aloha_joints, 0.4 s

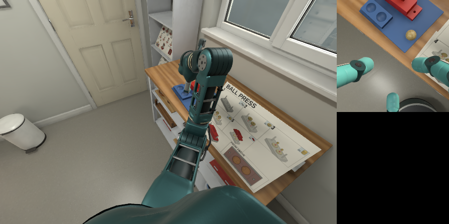R joints 67 55 113 39 -107 146, 360 -463 338, 27 -44 -86, -94 7 -33, 58, tips 0 -37 152, 32 19 152, -32 19 152. Torso joints 575. Base. Head -45 49. Camera 85 -54 688, 47 -47 -75, -70 -71 0
[1.173, 0.961, 1.973, 0.683, -1.873, 2.540, 0.39, 0.000, -0.037, 0.152, 0.032, 0.019, 0.152, -0.032, 0.019, 0.152, 0.575, 0.000, 0.000, 0.000, -0.782, 0.849]

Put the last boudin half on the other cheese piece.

[1.174, 0.961, 1.971, 0.684, -1.871, 2.539, 0.39, 0.000, -0.037, 0.152, 0.033, 0.019, 0.152, -0.033, 0.019, 0.152, 0.575, 0.122, -0.013, -0.218, -0.780, 0.850]
